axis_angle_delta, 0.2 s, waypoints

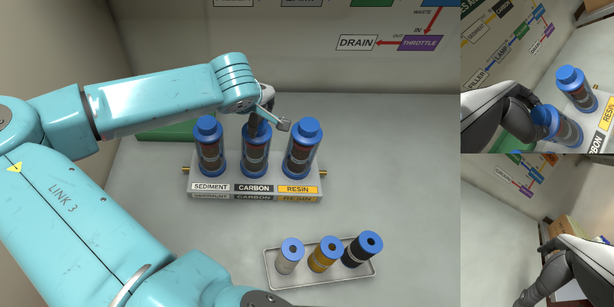R 460 -106 258, 0 0 -100, 100 0 0, 96, tips 15 -12 123, 21 106 124, 4 106 125. L 435 424 212, 0 0 -100, -99 -16 0, 34, tips 11 -22 124, 23 -70 125, 4 -72 125. Base. Camera 70 256 671, 48 32 -82, 53 -85 -2

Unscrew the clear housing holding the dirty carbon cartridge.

right position: 0.0 0.0 0.0
left position: 0.0 0.1 0.0; rotation: 0.00 0.00 1.00 21.5; gripper: 1.9; thumb: 0.9 -4.4 -2.0; index: -0.3 3.0 -1.2; middle: 0.1 1.8 -0.6
base: 0.0 0.0 0.0
